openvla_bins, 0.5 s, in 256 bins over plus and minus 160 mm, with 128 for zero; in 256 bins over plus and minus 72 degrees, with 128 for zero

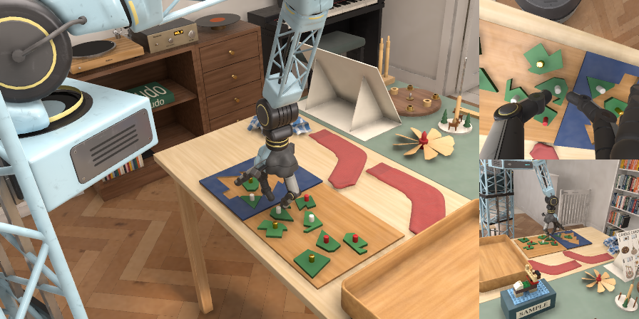R 106 108 1332, 5 83 56, -71 -36 60, 26, tips 0 -26 176, 30 125 157, 0 23 178, -30 125 157. Camera 861, -9 -85 -52

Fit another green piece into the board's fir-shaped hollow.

129 135 132 128 128 128 45 128 128 128 128 128 128 128 128 128 128 128 128
